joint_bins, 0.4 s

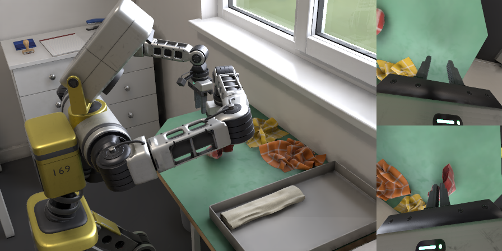R joints 101 13 -95 83 102 -89 -6, 459 -6 115, 0 0 -100, -97 26 0, 5. L joints 107 44 -110 87 103 -83 40, 499 243 92, 0 0 -100, 1 100 0, 40. Torso joints 296. Base. Camera -151 -1078 875, 35 79 -50, 90 -44 -5

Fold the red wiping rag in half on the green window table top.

146 118 134 113 144 115 158 16 128 128 128 128 128 129 128 92 129 128 128 128
